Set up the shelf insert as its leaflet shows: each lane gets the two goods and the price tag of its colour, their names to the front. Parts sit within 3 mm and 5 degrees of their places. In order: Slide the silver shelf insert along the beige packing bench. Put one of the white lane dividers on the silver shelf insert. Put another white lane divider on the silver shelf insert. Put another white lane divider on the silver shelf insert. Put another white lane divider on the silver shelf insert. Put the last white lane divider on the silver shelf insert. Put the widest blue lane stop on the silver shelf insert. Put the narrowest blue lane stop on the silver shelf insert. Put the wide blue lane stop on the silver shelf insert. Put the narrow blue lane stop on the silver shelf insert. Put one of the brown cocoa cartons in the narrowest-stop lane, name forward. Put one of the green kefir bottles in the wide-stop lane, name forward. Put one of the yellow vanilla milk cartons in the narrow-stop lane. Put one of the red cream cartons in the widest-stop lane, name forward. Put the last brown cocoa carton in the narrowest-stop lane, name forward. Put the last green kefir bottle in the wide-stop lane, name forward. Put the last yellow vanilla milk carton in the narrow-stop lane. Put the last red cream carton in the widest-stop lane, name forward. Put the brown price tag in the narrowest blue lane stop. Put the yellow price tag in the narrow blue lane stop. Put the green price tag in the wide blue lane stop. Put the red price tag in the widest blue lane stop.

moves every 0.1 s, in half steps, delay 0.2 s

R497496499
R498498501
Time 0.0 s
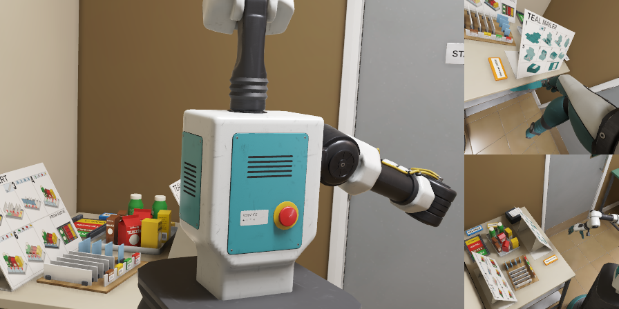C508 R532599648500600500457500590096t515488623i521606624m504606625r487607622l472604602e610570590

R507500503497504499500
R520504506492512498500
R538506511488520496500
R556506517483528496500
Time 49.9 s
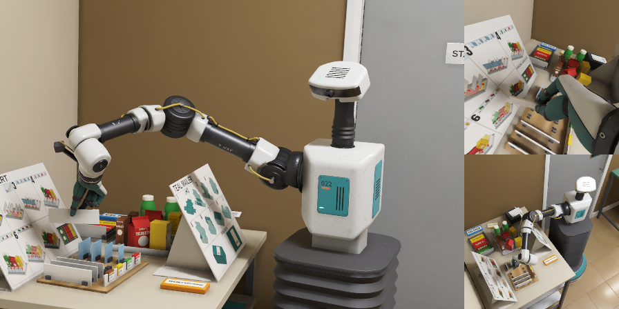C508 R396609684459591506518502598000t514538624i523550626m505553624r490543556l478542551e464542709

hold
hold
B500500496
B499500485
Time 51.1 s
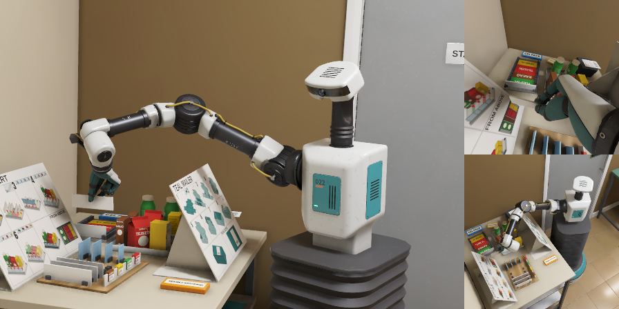C508 R400609734462591517543502590000t514538624i523550626m505553624r489543556l478542551e471542738

Rt504523490i498493496 B499500465
B499500482
hold
hold
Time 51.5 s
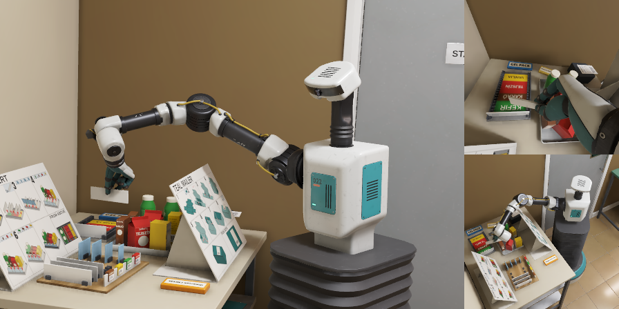C508 R407609759465591521555502584000t514538624i523550626m505554625r489543556l478542551e479542755

hold
hold
hold
R487510518503494501500
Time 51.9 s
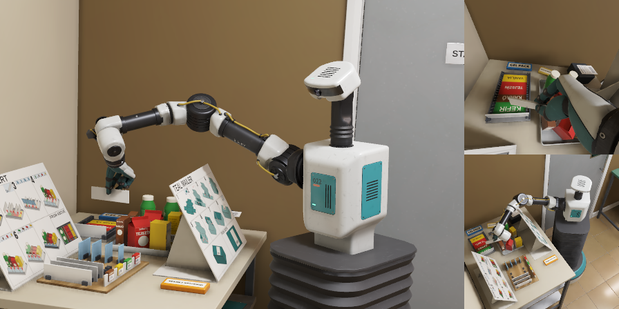C508 R407609758465591522555501584000t514539624i523550626m505554625r489543556l478542551e479542755

R470526535506486498500
R459540547506480498500
R455546552506476498500t505522491i498493496m500492496
R457552556504476500500
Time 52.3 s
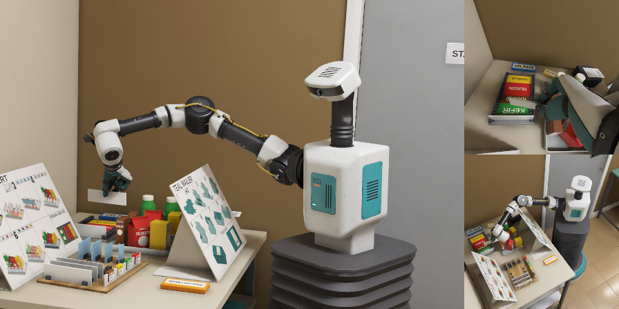C508 R403613763464591522549499587000t514539624i523550626m505554625r489543556l478542551e478544755

R462556555503474501500
R470556550503476501500
R478552543503478501500
R485546533501480502500
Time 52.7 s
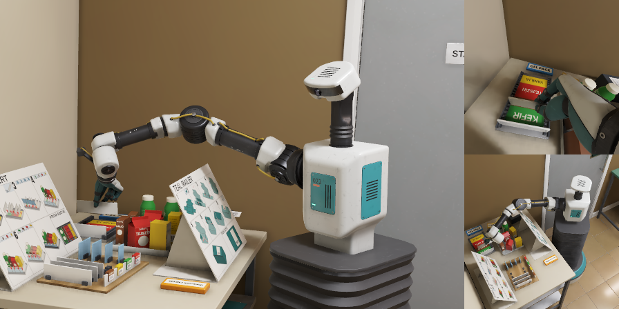C508 R393625774461591518533496594000t514539624i523550626m506554625r489543556l478542551e476551756

R491538523500484500500
R498520511
R502504503
hold
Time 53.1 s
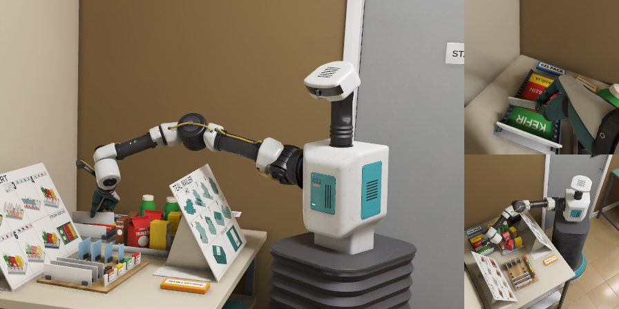C508 R389635781460591513521495598000t514539624i523550626m506554625r489543556l478542551e474558757

hold
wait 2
R507494500
hold
hold
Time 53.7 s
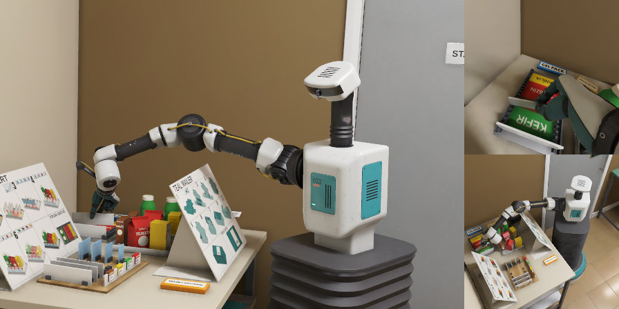C508 R389636781460591513521495598000t514539624i523550626m506554625r489543556l478542551e474558757

hold
R506496501497504502500
R506496501495510503500
R506498501493514504500
